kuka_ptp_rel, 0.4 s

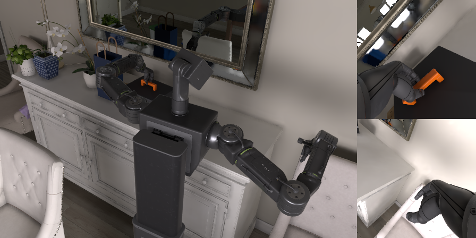R joints 106 124 -93 119 104 -68 -8, 306 -478 1152, -2 20 -98, 100 10 0, 22, tips 13 15 105, 13 63 106, 5 36 62, -8 34 55, -18 33 50. L joints 100 67 -107 70 104 -47 -12, 601 472 1114, 1 0 -100, -98 18 -1, 13, tips 12 -25 104, 17 -51 105, 3 -51 105, -11 -51 102, -23 -48 91. Torso joints 840. Base. Camera -917 -451 2078, 74 35 -57, 45 -89 4

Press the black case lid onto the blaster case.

R: GRIP(21.6)
L: PTP_REL {A1 -1.05, A2 -0.08, A3 -0.16, A4 -0.02, A5 -0.44, A6 1.37, A7 1.33}
L: GRIP(0.0)
